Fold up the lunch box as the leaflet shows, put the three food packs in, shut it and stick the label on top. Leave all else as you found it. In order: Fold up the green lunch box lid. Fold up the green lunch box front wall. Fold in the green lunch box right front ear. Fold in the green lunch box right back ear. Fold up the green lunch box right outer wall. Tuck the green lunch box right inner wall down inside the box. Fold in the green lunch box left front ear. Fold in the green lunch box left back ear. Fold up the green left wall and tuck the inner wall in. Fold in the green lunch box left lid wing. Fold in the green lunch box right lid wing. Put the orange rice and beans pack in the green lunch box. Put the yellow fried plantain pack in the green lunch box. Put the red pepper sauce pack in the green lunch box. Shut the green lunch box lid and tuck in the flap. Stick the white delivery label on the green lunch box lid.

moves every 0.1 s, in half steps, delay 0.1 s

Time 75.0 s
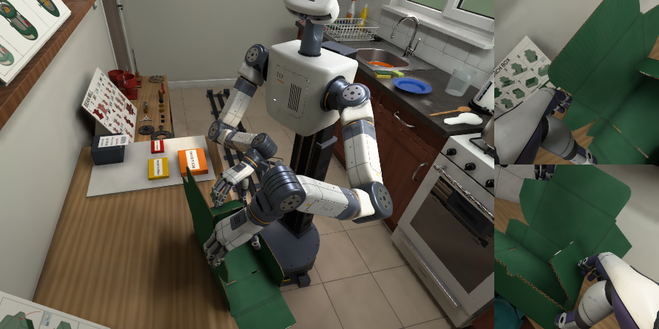C540 R494679408479591464425462446082t520501624i522604625m506593625r487591622l472593608e482676505 L499650344509600501598491516091t515506625i521400625m504400625r488399622l472401605e585638373

Rt497508500i500507498m498489499
Rt498502500i500506498m494492499
Rt499495501i500501499m494499501
hold
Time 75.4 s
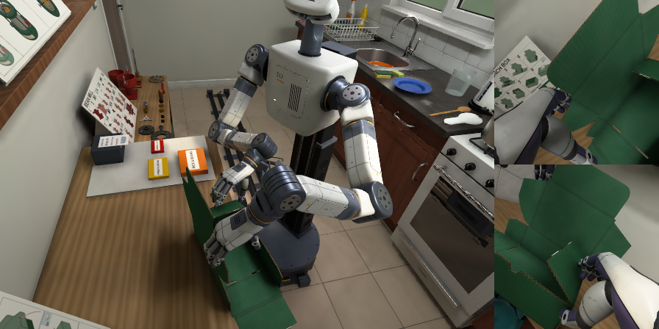C540 R494679408479591464425462446072t517509624i522609623m506584624r487591622l472593608e482676505 L499650344509600501598491516091t515506625i521400625m504400625r488399622l472401605e585638373

Rt503493500i500495501m501511501
Rt503497500i500492502m504515501
Ri499488503m507515500
Ri499485503m505508500
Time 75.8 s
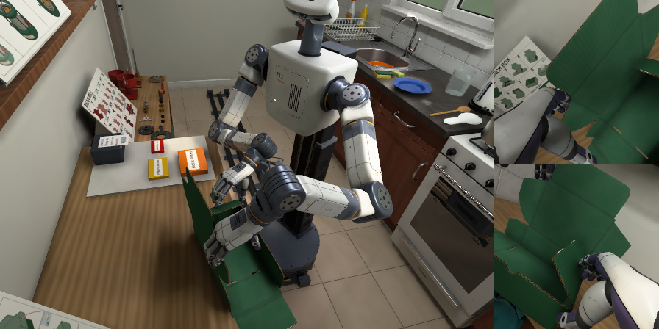C540 R494679408479591464425462446082t519502624i522606623m504592625r487591622l472593608e482676505 L499650344509600501598491516091t515506625i521400625m504400625r488399622l472401605e585638373

Rt500501500i500485503m500497500
Ri500484502m497493500
Ri501486501m496493500
Ri501491500m498496500
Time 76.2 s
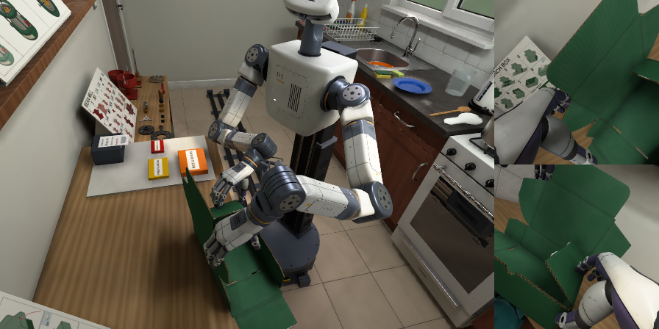C540 R494679408479591464425462446078t520502624i521593626m506595625r487591622l472593608e482676505 L499650344509600501598491516091t515506625i521400625m504400625r488399622l472401605e585638373

Rt499502500i501497499
Ri501502498
R501502499t498503500i501504498
R497502494510502501500i500505498e499490482 L504500493
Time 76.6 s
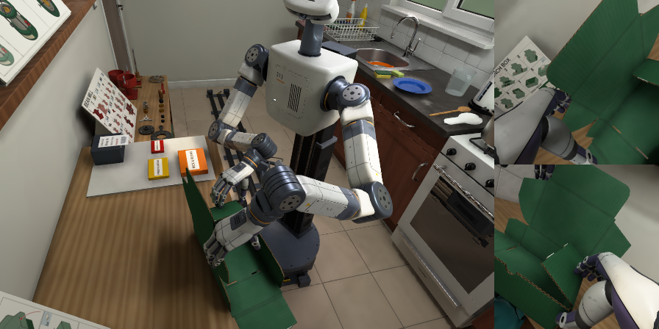C540 R494679408479591464425462446073t519502624i521590625m504591625r487591622l472593608e482676505 L499650344509600501598491516091t515506625i521400625m504400625r488399622l472401605e585638373

R496504490518504501500 L507500487
R494506486524506501500t501500500i499501501e494472455 L510500484
R494508486525506503500t501499500i499494502e487464453 L510500484
R494508486524504504500t502498500m500499500e481458453
